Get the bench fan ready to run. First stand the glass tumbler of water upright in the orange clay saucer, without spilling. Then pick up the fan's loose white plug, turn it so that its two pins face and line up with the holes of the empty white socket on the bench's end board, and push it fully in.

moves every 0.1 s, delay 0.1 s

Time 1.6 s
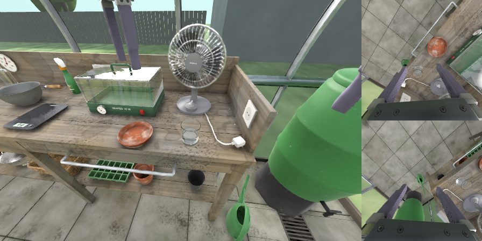C539 R548519269500600500438500578080e561470216 L470521327500600500438500579080e420471306

R500522500e500522500 L500522500e500522500
R500521500e500522500 L500521500e500522500
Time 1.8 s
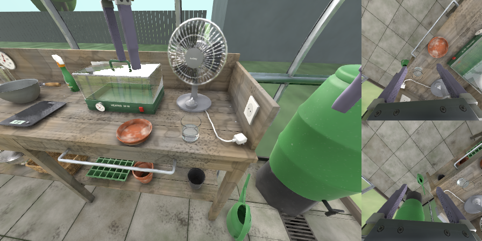C539 R548519269500600500438500578080e561470216 L470521327500600500438500579080e420471306

R500522500e500522500 L500522500e500522500
R500522500e500522500 L500521500e500522500
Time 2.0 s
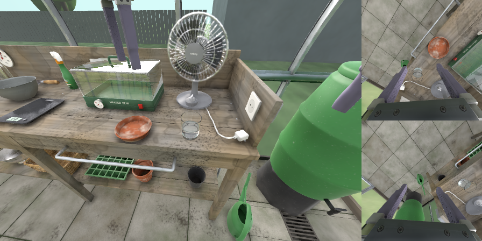C539 R548519269500600500438500579080e561470216 L470521327500600500438500579080e420471306

R500522500e500522500 L500522500e500522500
R500520500e500521500 L500521500e500522500
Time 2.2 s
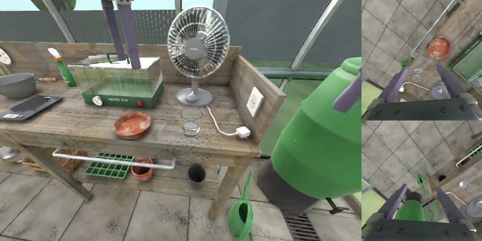C539 R548519269500600500438500579080e561470216 L470521327500600500438500579080e420471306

R500523500e500523500 L500523500e500523500
R500523500e500523500 L500522500e500522500
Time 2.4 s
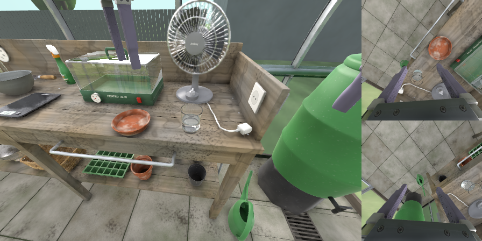C539 R548519269500600500438500579080e561470216 L470521327500600500438500579080e420471306

R500522500e500522500 L500522500e500522500
R500521500e500521500 L500522500e500522500
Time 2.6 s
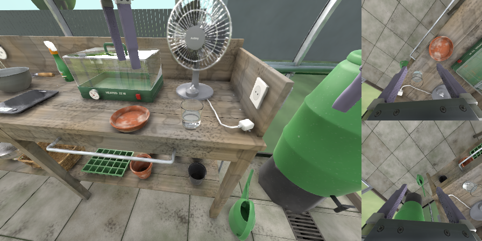C539 R548519269500600500438500579080e561470216 L470521327500600500438500579080e420471306

R500521500e500521500 L500521500e500522500
R500523500e500522500 L500522500e500522500
